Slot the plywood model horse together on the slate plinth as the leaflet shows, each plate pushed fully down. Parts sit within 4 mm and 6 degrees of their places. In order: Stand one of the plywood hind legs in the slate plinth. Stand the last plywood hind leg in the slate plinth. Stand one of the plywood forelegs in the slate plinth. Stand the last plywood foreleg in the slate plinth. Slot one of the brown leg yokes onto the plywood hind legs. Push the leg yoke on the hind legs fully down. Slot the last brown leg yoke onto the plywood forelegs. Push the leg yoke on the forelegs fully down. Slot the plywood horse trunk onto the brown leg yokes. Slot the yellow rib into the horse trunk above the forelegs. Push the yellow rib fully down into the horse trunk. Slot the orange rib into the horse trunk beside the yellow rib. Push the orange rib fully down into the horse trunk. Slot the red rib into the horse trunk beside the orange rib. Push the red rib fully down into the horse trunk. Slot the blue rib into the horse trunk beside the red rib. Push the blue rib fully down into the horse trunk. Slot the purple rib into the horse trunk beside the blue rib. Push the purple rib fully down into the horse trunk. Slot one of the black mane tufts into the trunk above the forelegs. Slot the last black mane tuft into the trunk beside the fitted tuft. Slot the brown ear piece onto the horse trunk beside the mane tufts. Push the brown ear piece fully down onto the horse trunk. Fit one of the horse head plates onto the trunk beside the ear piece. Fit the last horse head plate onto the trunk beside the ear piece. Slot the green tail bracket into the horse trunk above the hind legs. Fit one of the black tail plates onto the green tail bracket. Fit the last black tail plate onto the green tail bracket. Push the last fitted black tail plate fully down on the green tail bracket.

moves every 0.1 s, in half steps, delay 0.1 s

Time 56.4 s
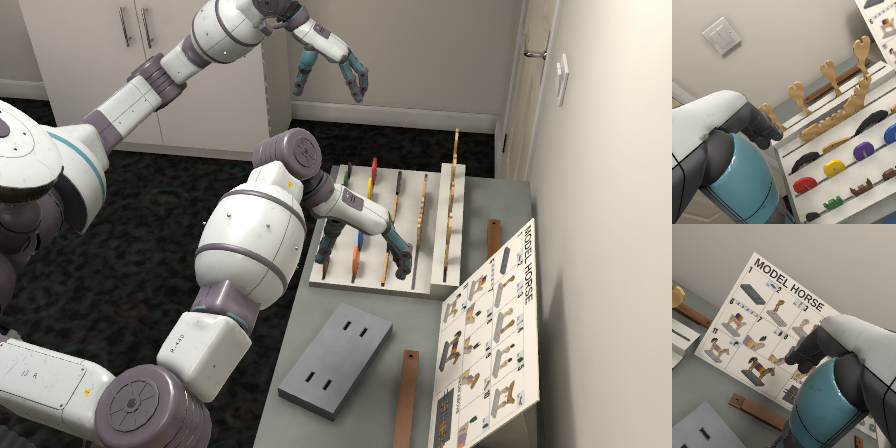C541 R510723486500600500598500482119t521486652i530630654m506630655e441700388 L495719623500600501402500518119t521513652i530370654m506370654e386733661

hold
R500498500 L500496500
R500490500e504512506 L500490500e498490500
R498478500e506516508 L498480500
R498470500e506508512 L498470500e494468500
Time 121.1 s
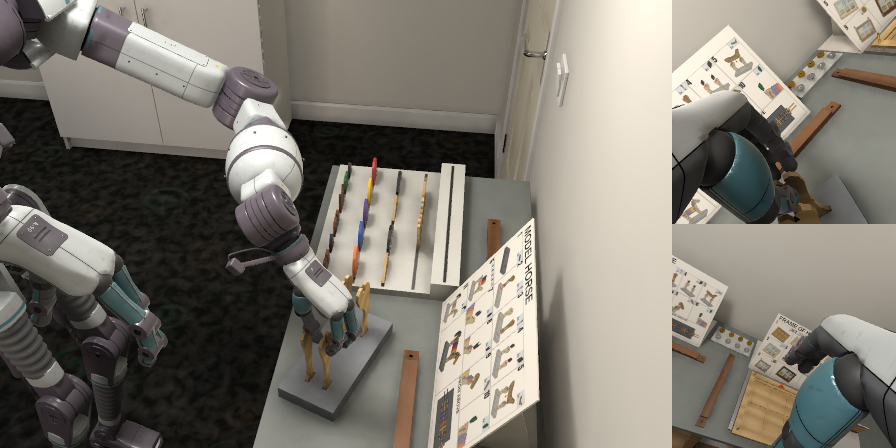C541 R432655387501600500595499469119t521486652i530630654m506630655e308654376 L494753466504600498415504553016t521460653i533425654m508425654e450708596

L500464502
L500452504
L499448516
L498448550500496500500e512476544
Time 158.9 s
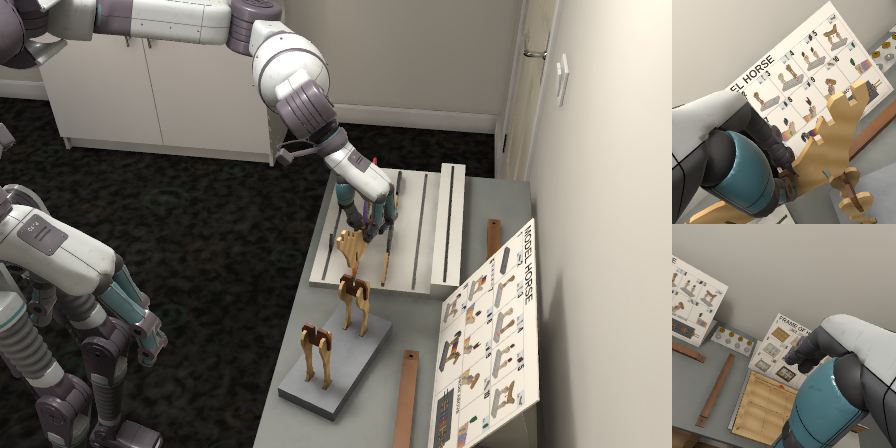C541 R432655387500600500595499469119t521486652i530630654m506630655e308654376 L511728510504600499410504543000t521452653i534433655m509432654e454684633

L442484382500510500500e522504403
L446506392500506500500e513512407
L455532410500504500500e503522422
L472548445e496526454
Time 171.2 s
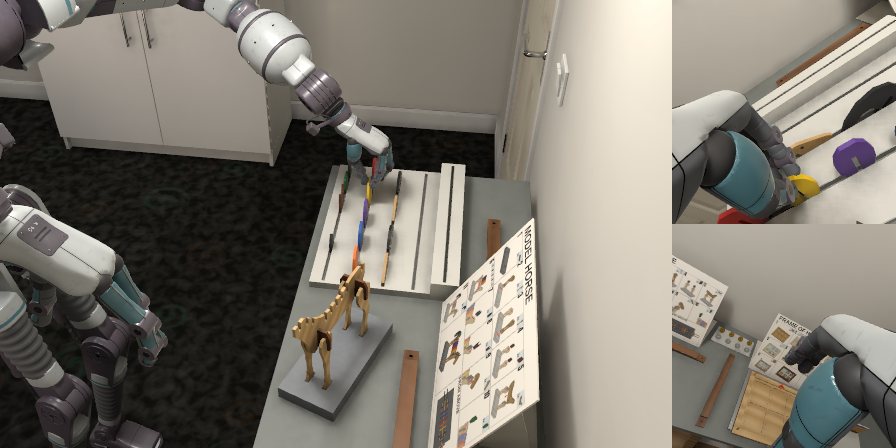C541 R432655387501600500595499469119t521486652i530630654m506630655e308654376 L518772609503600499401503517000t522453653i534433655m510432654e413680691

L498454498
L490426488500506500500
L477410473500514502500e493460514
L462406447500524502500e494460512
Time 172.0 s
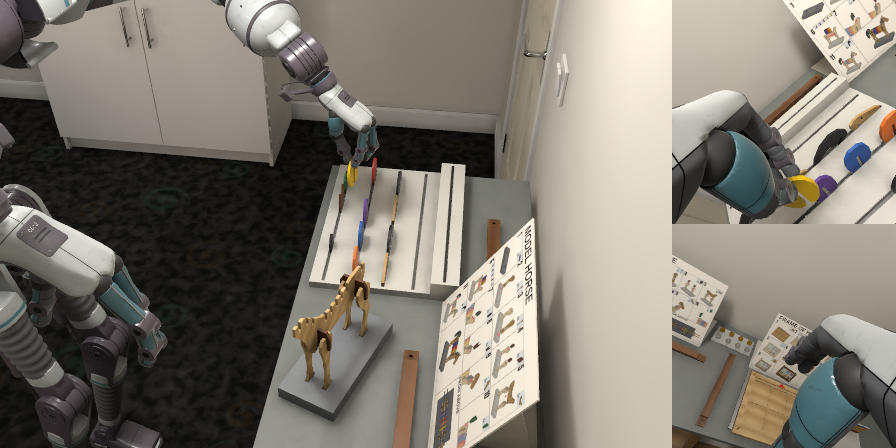C541 R432655387500600500595500469119t521486652i530630654m506630655e308654377 L507744593503600499410503543000t521454653i533434655m510433654e411670695

L454452396500550500500
L460456397498550502500e541504470
L464458399498550502500e547504462
L468464397498550502500e552508454
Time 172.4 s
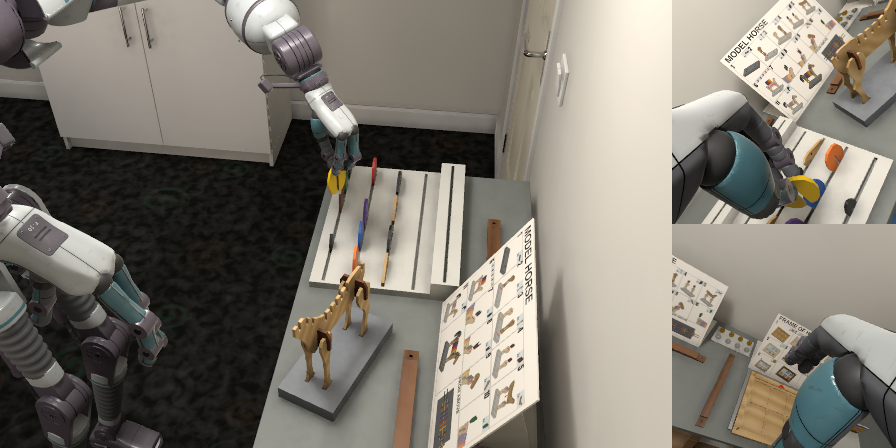C541 R432655387500600500595500469119t521486652i530630654m506630655e308654376 L498735572503600498429503571000t521454653i533434655m510433654e418671690

L472464397498550500500
L474470399500550502500
L476470397500550502500
L480468395498550500500
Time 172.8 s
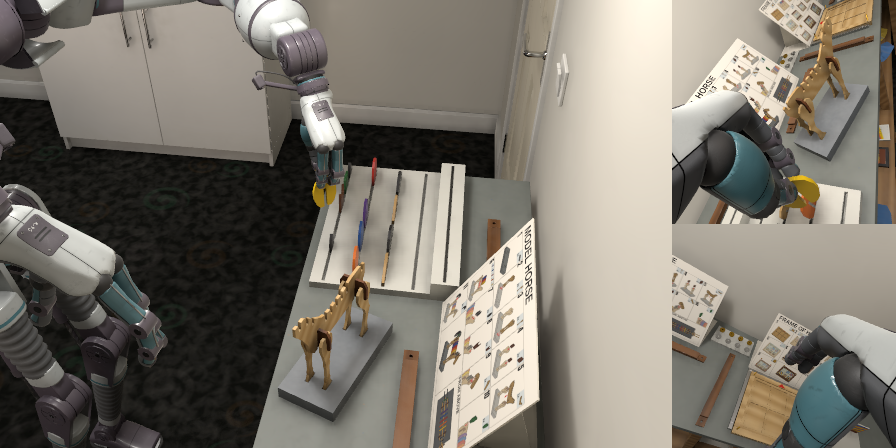C541 R432655387500600500595500469119t521486652i530630654m506630655e308654376 L492728552502600498458503591000t521454653i533434655m510433654e428673680

L484470395498548500500
L486472394500548500500e567510407
L488472390500548502500e566506397
L492474386500548502500e566506385
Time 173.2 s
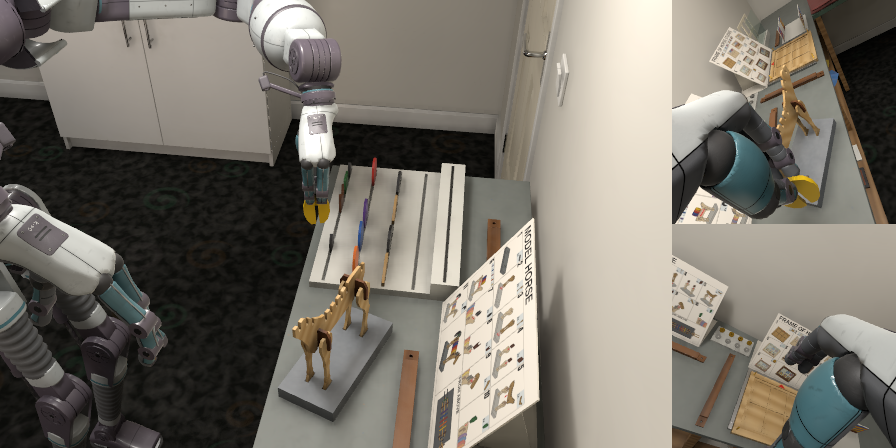C541 R432655387500600500595499469119t521486652i530630654m506630655e308654376 L488722530501600497492503600000t521454653i533434655m510433654e441676663

L496474382500548500500e561508374
L501478376500548500500e559506362
L505478370500546500500e553500350
L511484367500544500500e546496340
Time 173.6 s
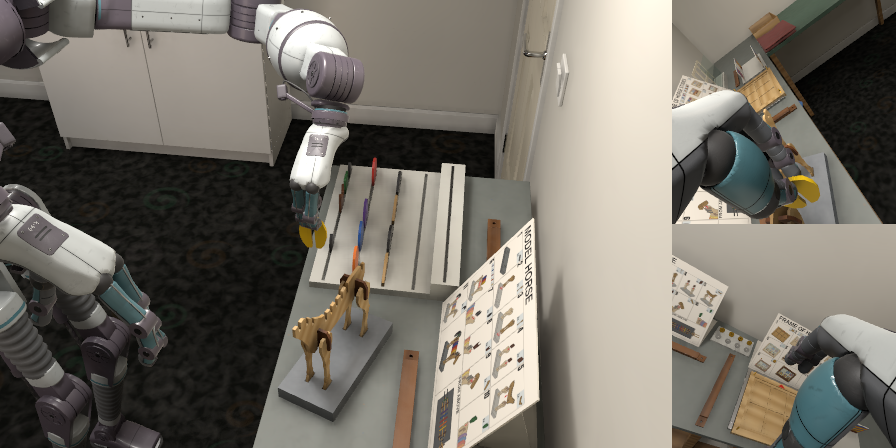C541 R432655387500600500595499469119t521486652i530630654m506630655e308654376 L488717506499600497526503597000t521454653i533434655m510433654e454677638

L517492367500540500500e534494339
L524514381500528500500e521500353
L524532401500514498500e508506382
L518544441e497514432
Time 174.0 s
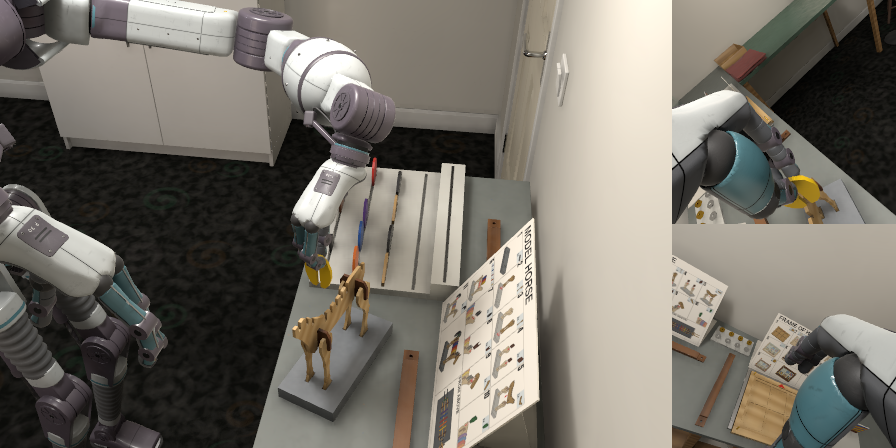C541 R432655387500600500595500469119t521486652i530630654m506630655e308654376 L492717480498600498548503587000t521454653i533434655m510433654e461677605

L509544478498500498500e495518474
L504530502498500498500
L500514506t505470487i498514493
hold
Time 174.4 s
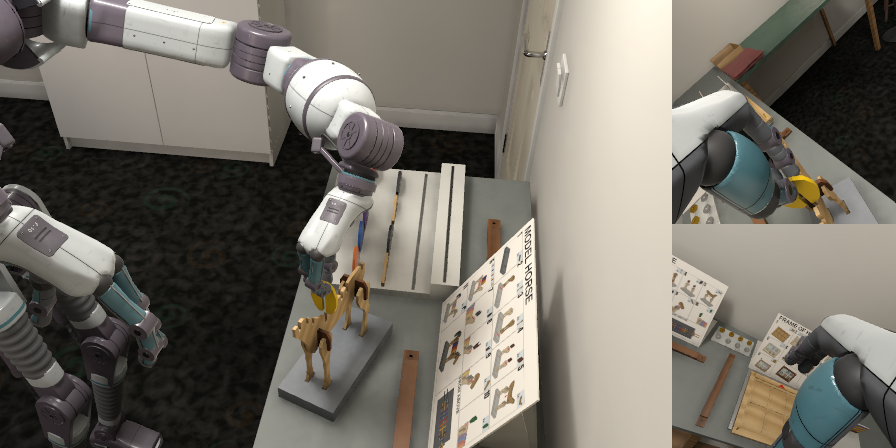C541 R432655387500600500595500469119t521486652i530630654m506630655e308654376 L493725475498600497550503587000t521454653i533434655m510433654e461680596

hold
hold
hold
L502500502500498500500
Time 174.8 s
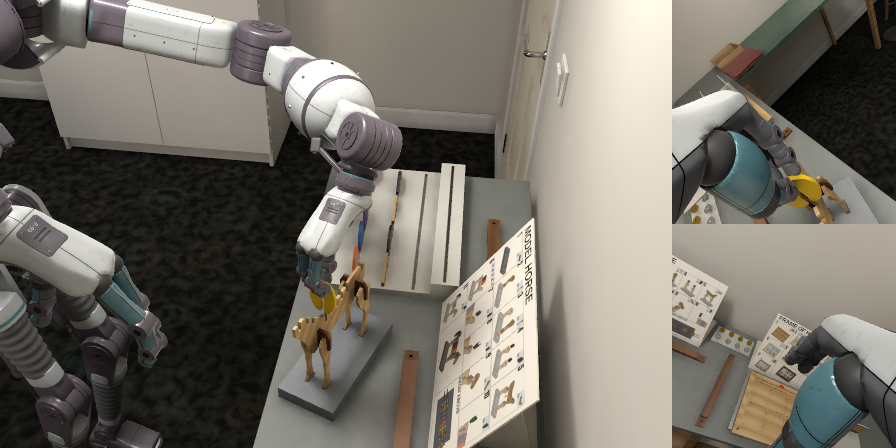C541 R432655387501600500595499469119t521486652i530630654m506630655e308654376 L493725475499600497550503587000t522453653i535433654m510432654e461680596

L502502502498494498500
L500506502496492498500
L500510500
L500512500
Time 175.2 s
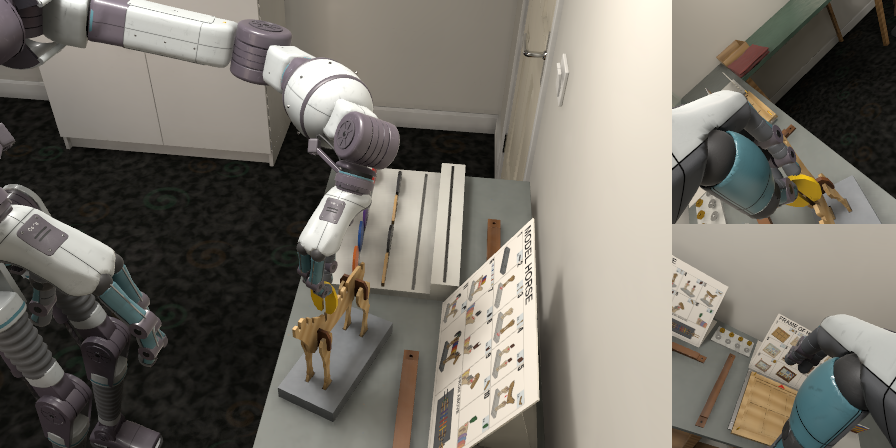C541 R432655387501600500595499469119t521486652i530630654m506630655e308654376 L494725475500600495546504589000t522453653i535433654m510432654e461681598

L500514498
L500514500
L500512500
L500512500i496514495m497514493
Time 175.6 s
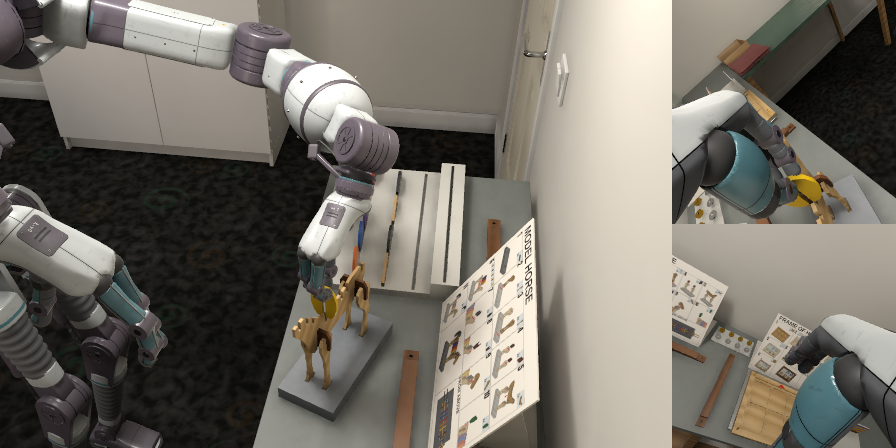C541 R432655387501600500595499469119t521486652i530630654m506630655e308654376 L494728475500600495546504589000t522453653i535433654m510432654e460682598

L500512500
L500512500
L500512500
L500512500i496515494m500512493
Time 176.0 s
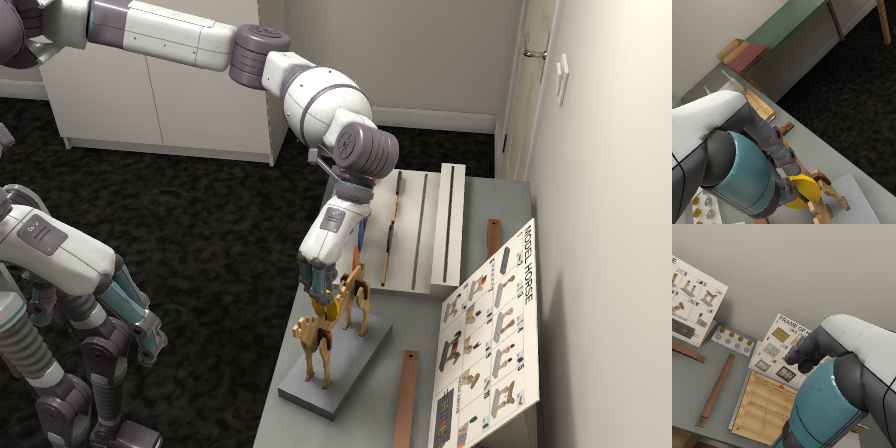C541 R432655387501600500595499469119t521486652i530630654m506630655e308654376 L494731475500600495546504588000t522453653i534433655m507433654e460684598

L500512500
L500514500
L500518500
L502500500
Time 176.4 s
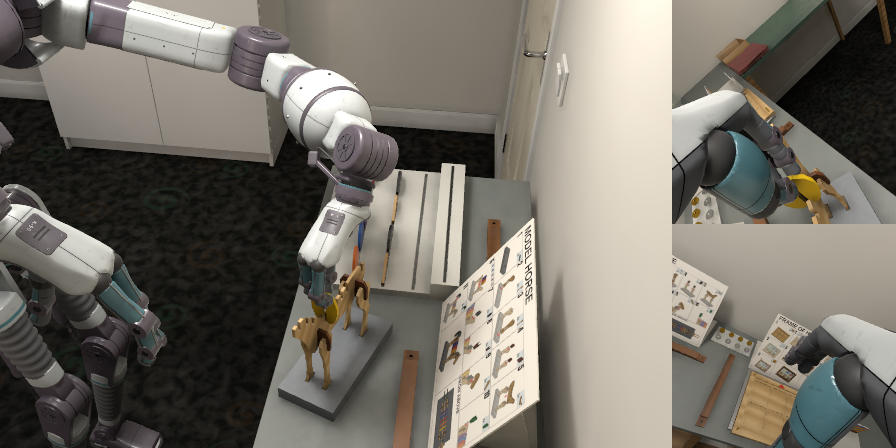C541 R432655387501600500595499469119t521486652i530630654m506630655e308654376 L493732475500600495546505588000t522453653i534433655m508432654e460684598

hold
hold
hold
hold
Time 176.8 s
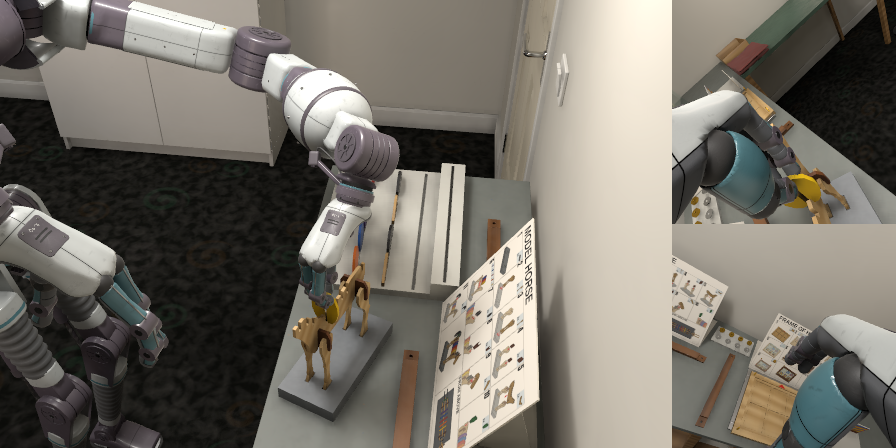C541 R433655387500600500595500469119t521486652i530630654m506630655e308654376 L494731475500600495546504588000t522452653i534433655m508432654e460685598

hold
L498488500t504472488i496516493
L500474500
L500464500
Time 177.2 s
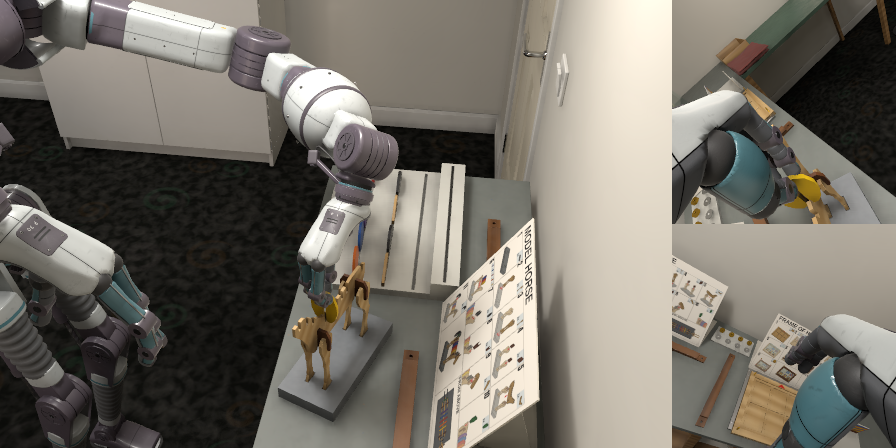C541 R432655387501600500595499469119t521486652i530630654m506630655e308654376 L493730475500600495546504589000t522453653i534433655m508432654e460684598

L500468500
L498482500
L500494500
hold
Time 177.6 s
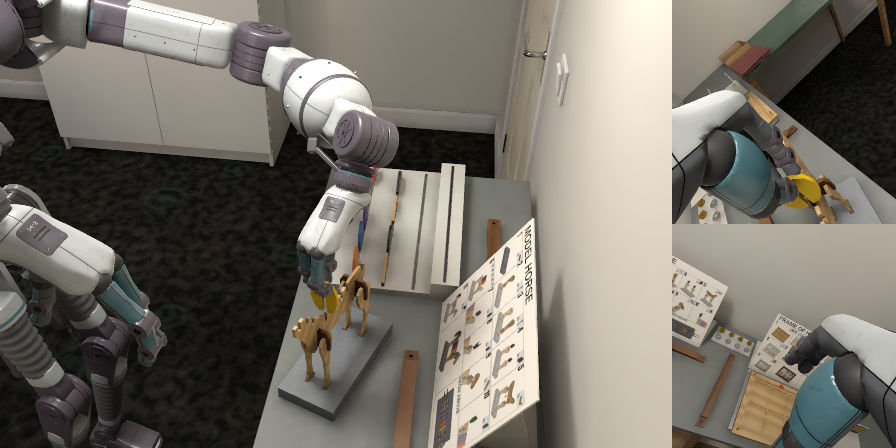C541 R432655387501600500595499469119t521486652i530630654m506630655e308654376 L494725475500600495546504588000t522453653i534433655m508432654e460682598

hold
L500500500500500502500
L500502502498502506500
L500504502496504508500
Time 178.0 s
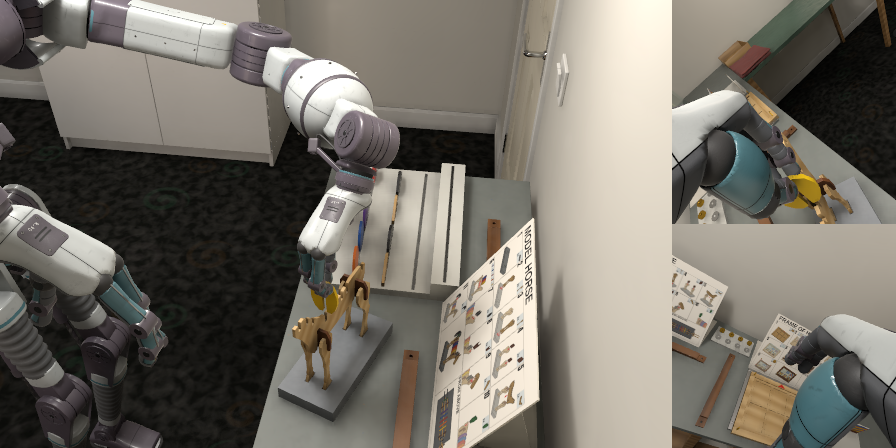C541 R432655387501600500595499469119t521486652i530630654m506630655e308654376 L494725475499600495546505588000t522453653i534433655m508432654e460682598

L502508502498504506500
L502510502
L502512500
L500514500
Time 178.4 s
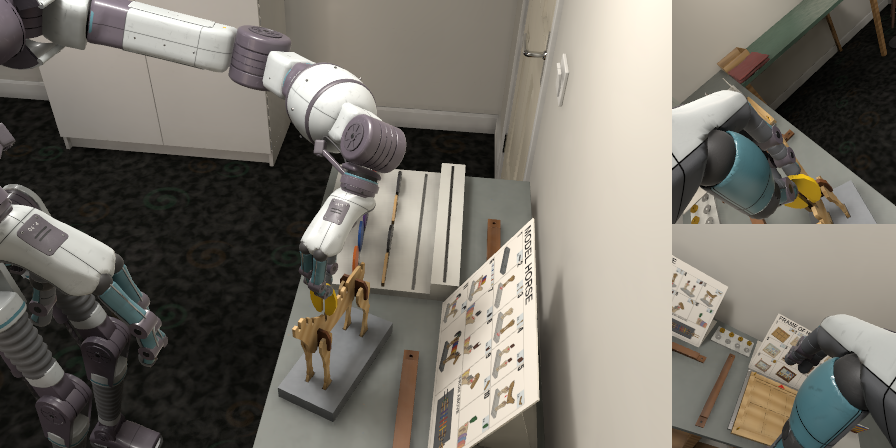C541 R432655387501600500595499469119t521486652i530630654m506630655e308654376 L494726476495600494548508587000t522453653i534433655m508432654e460683597

L500512500
L500512502
L500512500
L500514500
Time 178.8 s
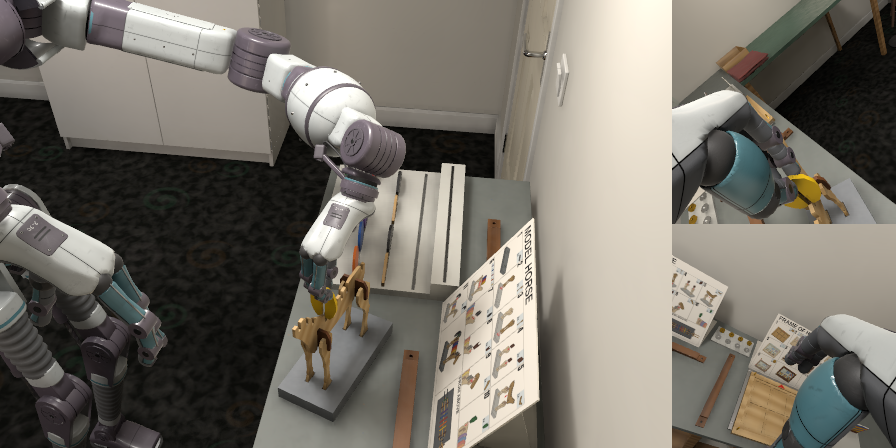C541 R432655387501600500595499469119t521486652i530630654m506630655e308654376 L494729476495600494548507587000t522453653i534433655m508432654e460685597

L500514500t503472488e500500500
L500514500
L500510500
L500512500
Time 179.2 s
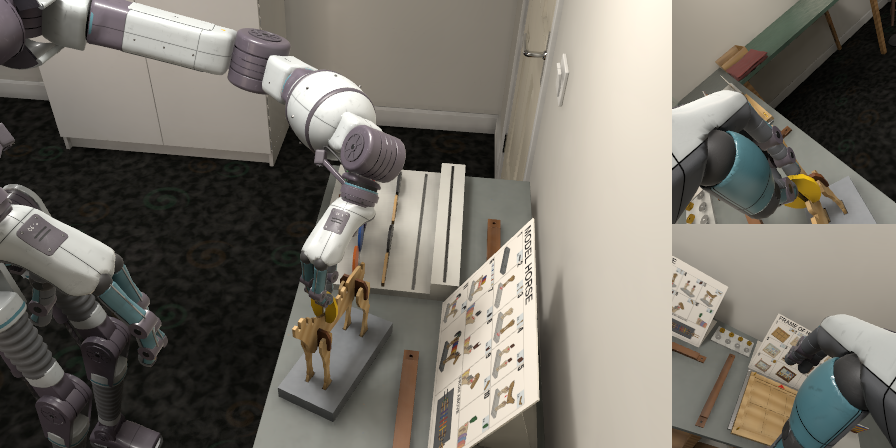C541 R432655387501600500595499469119t521486652i530630654m506630655e308654376 L494731475495600494548507587000t522453653i534433655m508432654e459685597

L500514500
L500512500
L500512500
L500512500
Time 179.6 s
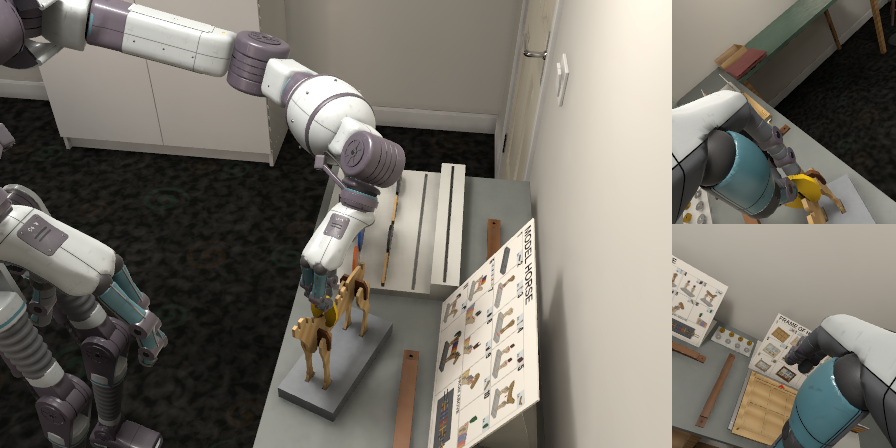C541 R432655387501600500595499469119t521486652i530630654m506630655e308654376 L494734476495600494548507587000t522453653i534433655m508432654e459687597

L500512500
L500512500
L500512500
L500512500
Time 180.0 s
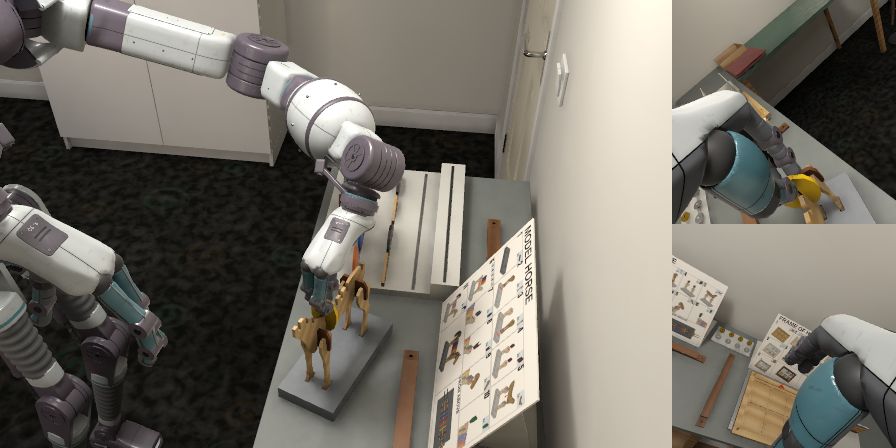C541 R432655387501600500595499469119t521486652i530630654m506630655e308654376 L494736476495600494548507587000t522453653i534433655m508432654e459688597

R500500500 L500512500
L500510500
L498508500
L500506500
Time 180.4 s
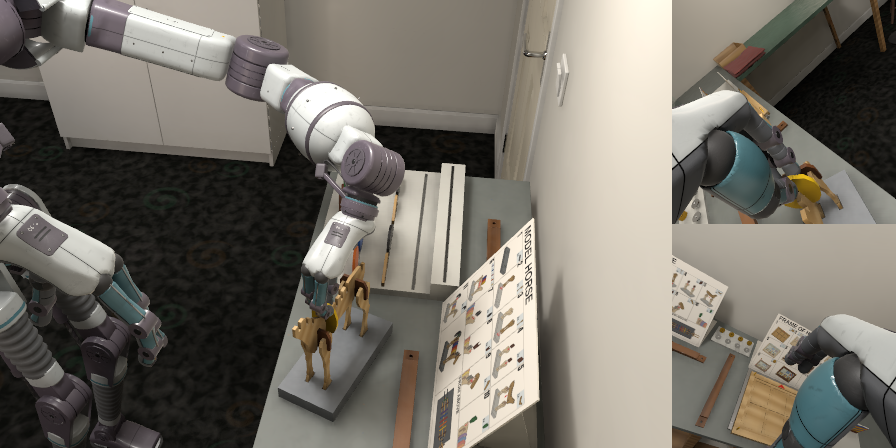C541 R432655387501600500595499469119t521486652i530630654m506630655e308654376 L494739476495600494548507587000t522453653i534433655m508432654e458689597

L500506500
hold
L500502500
hold
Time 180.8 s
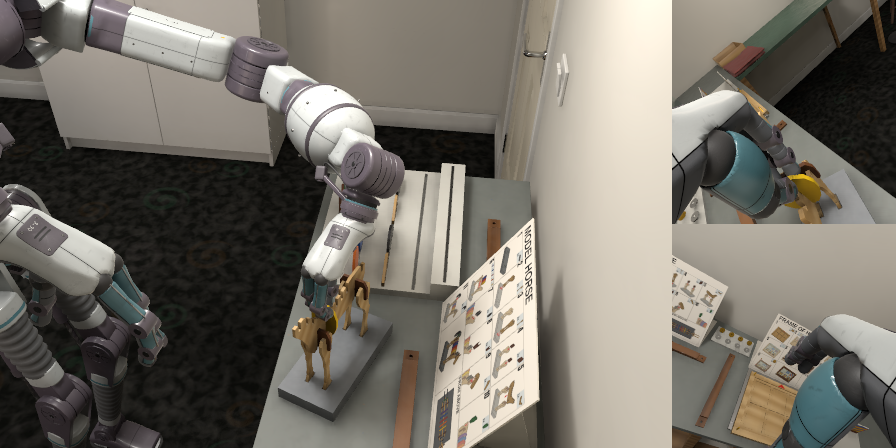C541 R432655387501600500595499469119t521486652i530630654m506630655e308654376 L494740476495600494548507587000t522453653i534433655m508432654e458690596

Lt502472489i496517493m499512494
hold
Lt501479492i497513495m500509496
Lt501493498i499504499m500503499
Lt501500500i500499500m500500499
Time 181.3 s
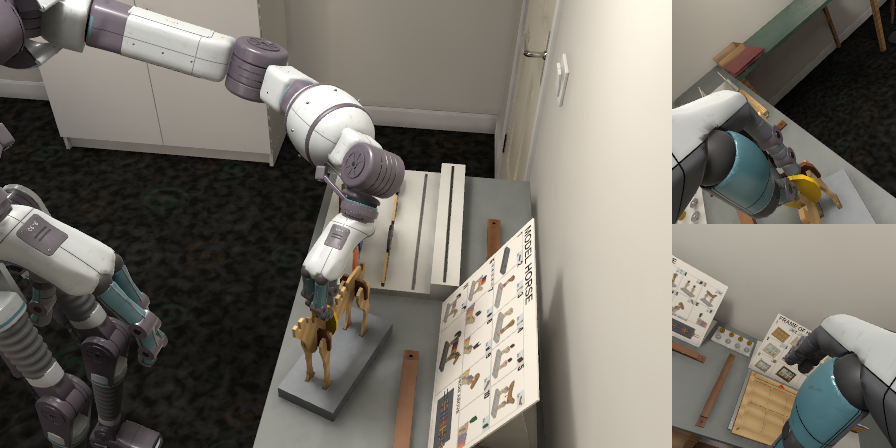C541 R432655387501600500595499469119t521486652i530630654m506630655e308654376 L494740476495600494548507587000t522453653i534433655m508432654e458690596

Lt500501500
Li500499499m500499499
Lt500500499m500499500
Lt500502499i499497500m500497500
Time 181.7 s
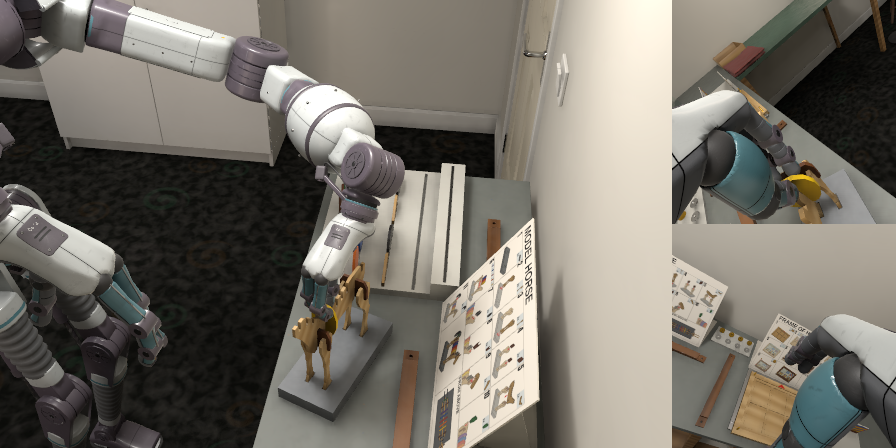C541 R432655387501600500595499469119t521486652i530630654m506630655e308654376 L494740476495600494548507587005t522455653i535431655m508430654e458690596

Lt500506499i500492500m500494500
Lt500506500i499493500
Lt500503501i500496500m501497501
Lt500500501
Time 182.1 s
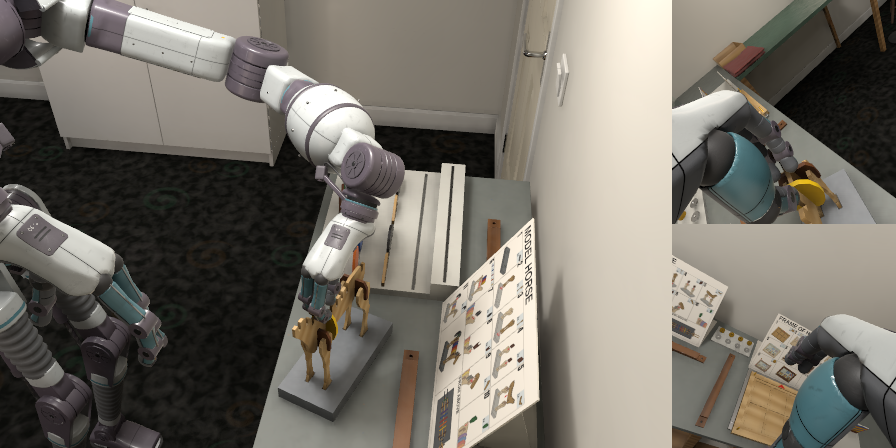C541 R432655387501600500595499469119t521486652i530630654m506630655e308654376 L494740476495600494548507587016t522461652i534424655m508425654e458690596

L500496500504500498500
L500494500508500496500
L500492502512500494500
L502498504516500491500
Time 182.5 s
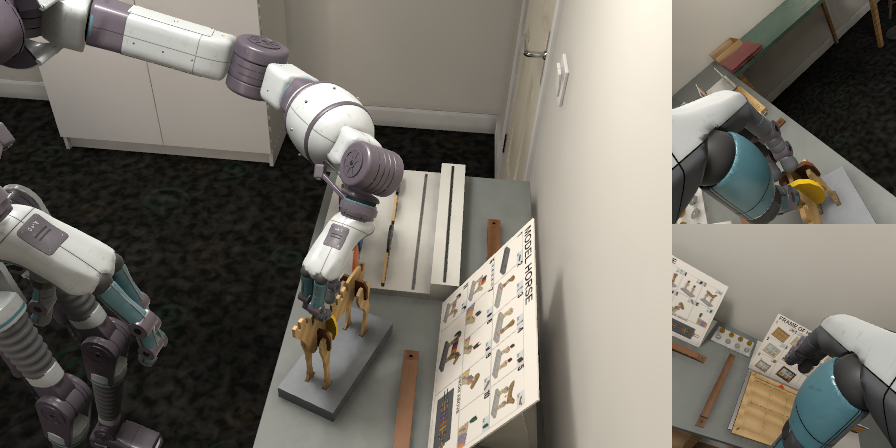C541 R432654387501600500595499469119t521486652i530630654m506630655e308654376 L494739476497600497548504588016t522460653i534424655m509424655e458688596

L502498506516500491500
L504498506514500491500e508472490
L504500508512500494500
L504500508510500494500
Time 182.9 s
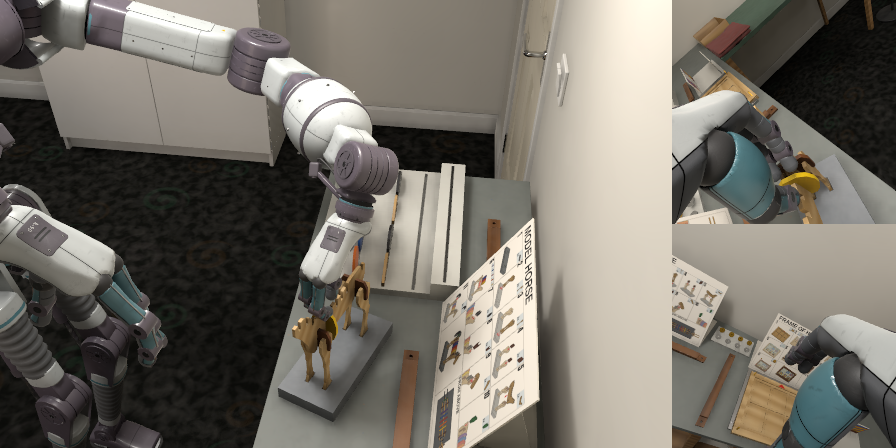C541 R432655387501600500595499469119t521486652i530630654m506630655e308654376 L495739478503600508548492587016t522460653i534424655m509424655e460684594

L502506508
L502508506504500500500
L504506504
L502506500i500501500
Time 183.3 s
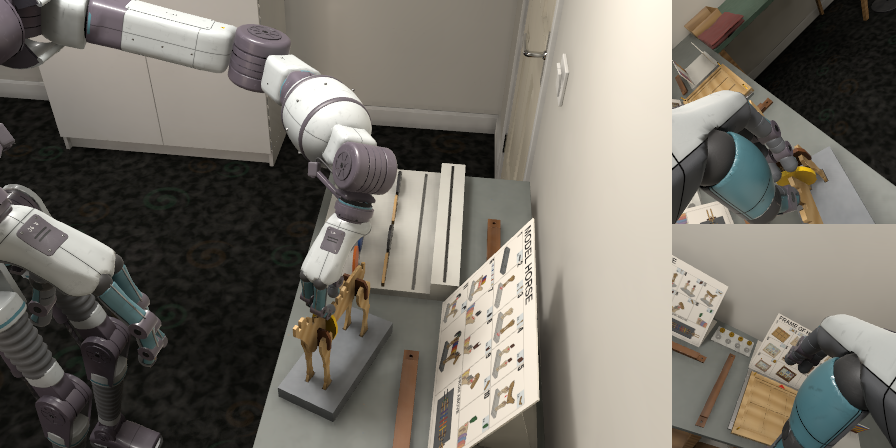C541 R432655387501600500595499469119t521486652i530630654m506630655e308654376 L496739479505599512548487587016t522460653i534424655m509425654e460682593

L500508500m500499500
L500500500
hold
Lm500498501
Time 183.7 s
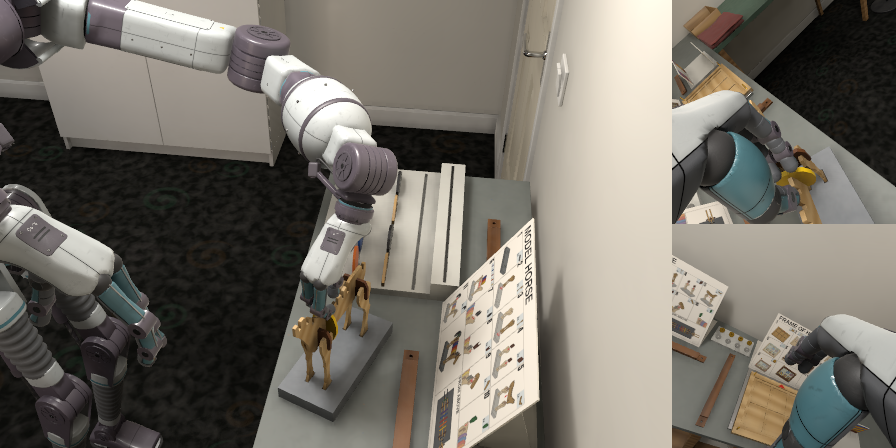C541 R432655387501600500595499469119t521486652i530630654m506630655e308654377 L495739479505599512548487587015t522460653i534424655m509425654e460682593

Li499500499
hold
hold
L492472504
